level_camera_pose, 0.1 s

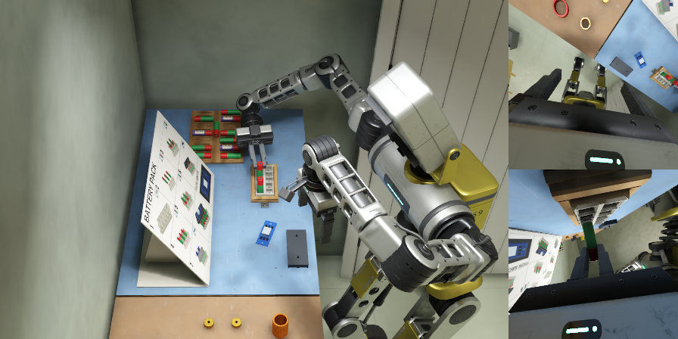R 22 1405 1456, 17 35 -92, 98 0 18, 17. L 141 1149 1011, 0 100 0, -36 0 93, 110. Base. Camera 1484, 0 70 71, 100 0 0
R506851614517535408598500518017 L535787503500600500464500593110 B500500500

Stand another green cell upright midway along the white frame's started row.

R506853614517535408598500518013
